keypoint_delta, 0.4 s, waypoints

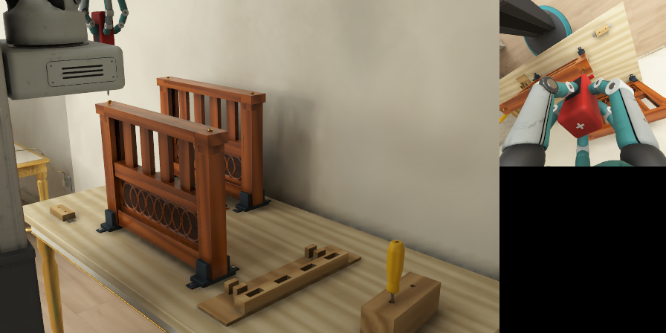R -384 96 1530, -1 100 -3, 64 3 77, 40, tips 0 -27 146, 24 -7 146, 14 25 145, -17 24 146, -27 -9 146. Base. Camera 650, 0 30 95, 100 1 0

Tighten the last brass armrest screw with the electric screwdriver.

R500509501510500511491500489t500534478i462512469m479464470r522464470l541510469
